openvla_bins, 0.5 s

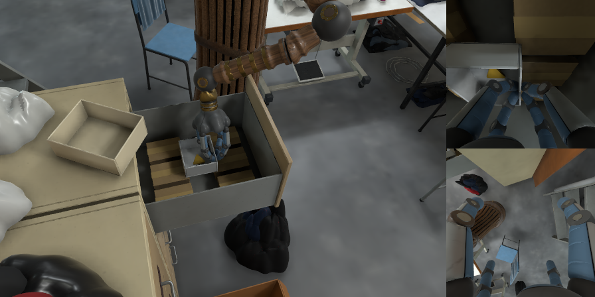R -675 -732 1079, -2 67 75, -69 -55 47, 195, tips 0 -110 179, 109 0 179, 0 109 179, -109 0 179. L -30 22 1241, 9 88 46, 51 -44 74, 10, tips 0 13 180, 17 0 180, 0 -17 180, -16 0 179. Camera 2091, 2 -60 -80

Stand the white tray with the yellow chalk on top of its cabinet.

128 128 128 128 128 128 255 128 128 128 128 128 128 128 128 128 128 128 128 129 117 113 127 124 134 0 128 120 122 115 128 119 128 141 119 142 128 119
